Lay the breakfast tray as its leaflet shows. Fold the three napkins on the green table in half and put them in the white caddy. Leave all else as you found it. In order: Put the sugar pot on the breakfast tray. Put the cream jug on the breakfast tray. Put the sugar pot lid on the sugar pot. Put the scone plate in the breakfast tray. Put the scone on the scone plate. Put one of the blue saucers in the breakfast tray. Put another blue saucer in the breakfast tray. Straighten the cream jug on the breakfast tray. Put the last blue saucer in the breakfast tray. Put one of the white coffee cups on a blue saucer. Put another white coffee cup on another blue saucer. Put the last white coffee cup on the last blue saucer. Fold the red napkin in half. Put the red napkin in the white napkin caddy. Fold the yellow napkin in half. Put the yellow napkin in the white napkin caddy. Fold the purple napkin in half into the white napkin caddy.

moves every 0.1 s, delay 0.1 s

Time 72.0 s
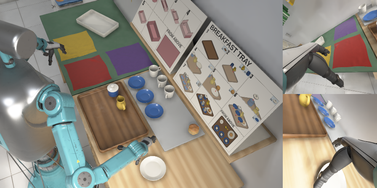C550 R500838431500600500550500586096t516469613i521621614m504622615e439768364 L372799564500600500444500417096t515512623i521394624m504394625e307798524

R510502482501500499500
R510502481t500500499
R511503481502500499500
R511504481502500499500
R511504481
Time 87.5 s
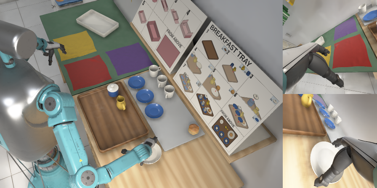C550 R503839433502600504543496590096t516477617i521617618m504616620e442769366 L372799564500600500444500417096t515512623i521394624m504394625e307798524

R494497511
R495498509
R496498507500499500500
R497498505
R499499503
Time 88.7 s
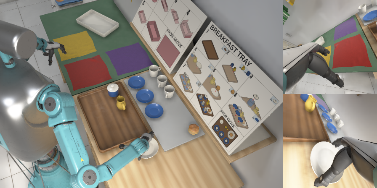C550 R500838439502600503539496592096t516477617i521617618m504616620e443769367 L372799564500600500444500417096t515512623i521394624m504394625e307798524

R495498511500498501500
R493498513500498501500
R491498515501497502500
R490499516
R489499518501497501500
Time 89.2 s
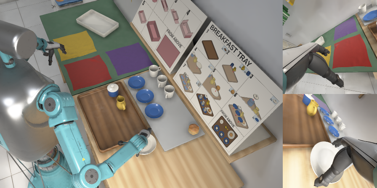C550 R497838444499600504536496593096t516477617i521617618m504616620e445770368 L372799564500600500444500417096t515512623i521394624m504394625e307798524

R489499519501497501500
R489499520500497501500
R489499520500497500500
R489499520500497500500
R488500520501498501500
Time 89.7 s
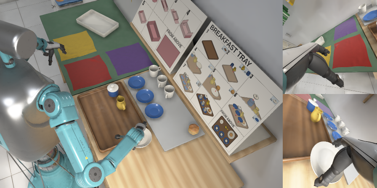C550 R491837454497600505532496595096t516477617i521617618m504616620e447773372 L372799564500600500444500417096t515512623i521394624m504394625e307798524

R488500521501498501500
R488500520500497501500
R488499520500497501500
R489499520501497500500
R489499520501497500500
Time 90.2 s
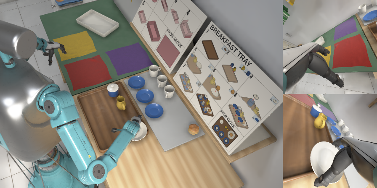C550 R485838465496600505527496596096t516477617i521617618m504616620e449778377 L372799564500600500444500417096t515512623i521394624m504394625e307798524

R489500519500497501500
R490501517500498501500
R492503514
R494505510501498500500
R496507507
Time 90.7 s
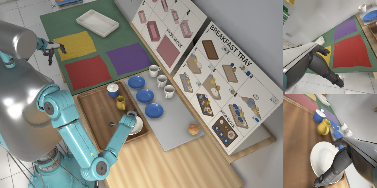C550 R480838473495600505524496597096t516477617i521617618m504616620e449782383 L372799564500600500444500417096t515512623i521394624m504394625e307798524

R497508505500499500500
R499508503t497503501i500488505
R499508501500499500500
R499506501
R499504501
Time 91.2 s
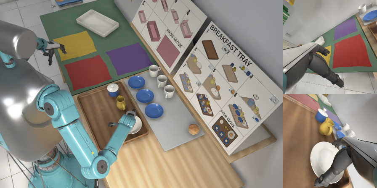C550 R478842476495600505521496598096t515477617i522617618m504616620e449784385 L372799564500600500444500417096t515512623i521394624m504394625e307798524

R500502501
hold
Rt500502501i498487504m501494501
hold
hold
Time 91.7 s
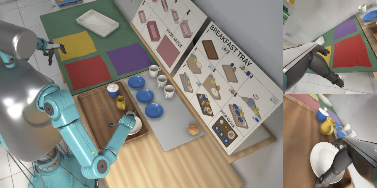C550 R478844477495600506521496598096t515477617i522616618m504616620e449785386 L372799564500600500444500417096t515512623i521394624m504394625e307798524

R500500500i499489504m501495501
hold
R500501500
R500501500
R500501500
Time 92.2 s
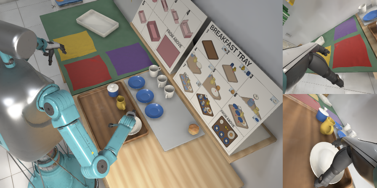C550 R478844477495600506521496598096t516476617i522616618m505615620e449785386 L372799564500600500444500417096t515512623i521394624m504394625e307798524

R500501500
R500501500
R500501500
R500501500
R500501500
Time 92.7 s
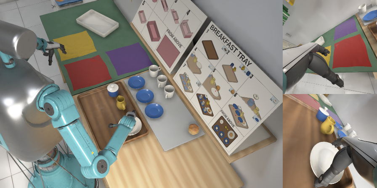C550 R478845477495600506521496598096t516476617i522616618m505615620e449785386 L372799564500600500444500417096t515512623i521394624m504394625e307798524

R500501499
R500502499
hold
R500499500
hold
Rt499504501i498488504
hold
R500500500
hold
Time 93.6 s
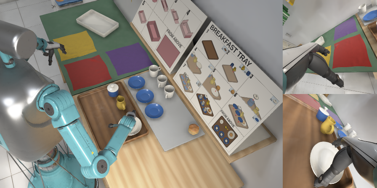C550 R478845477495600506521496598096t516476617i522616618m505615620e449785386 L372799564500600500444500417096t515512623i521394624m504394625e307798524

Rt499502501i499493503m500497501
Rt500501500i500498501m500499500
Rt499499500i500501500m500501500
Rt499498499i500501499m500501499
Rt501497498i500501498m500501498
R500500500t500497498i500502498m500502498
Rt497494496i500506495m500508494
Rt498493494i499508494m500510492
